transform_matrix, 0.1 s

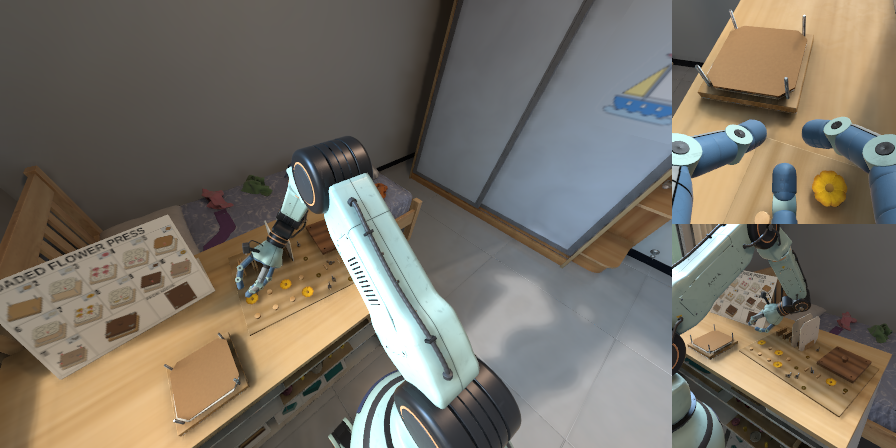R 471 150 144, -21 78 -58, 88 -11 -47, 29, tips 0 -22 147, 20 12 147, -20 12 146. Base. Camera 37 160 751, 57 -43 -70, -60 -80 0
matrix: 0.431 0.877 -0.213 0.471 0.612 -0.111 0.783 0.150 0.663 -0.468 -0.585 0.144; gripper: 0.029; thumb: 0.000 -0.022 0.147; index: 0.020 0.012 0.147; middle: -0.020 0.012 0.146
base: 0.000 0.000 0.000

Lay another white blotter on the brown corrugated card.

matrix: 0.047 0.981 -0.190 0.504 0.754 0.090 0.651 0.122 0.655 -0.174 -0.735 0.155; thumb: 0.000 -0.023 0.147
